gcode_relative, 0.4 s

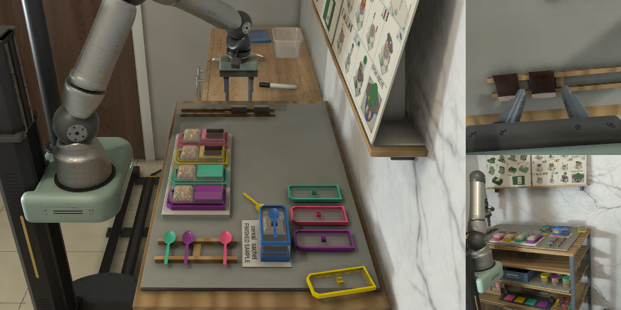R 460 259 70, 0 0 -100, -100 0 0, 58. Base. Camera 458 -1236 799, -1 85 -53, 100 1 0

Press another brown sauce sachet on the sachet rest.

G91 G1 X0.9 Y0.1 Z-25.8
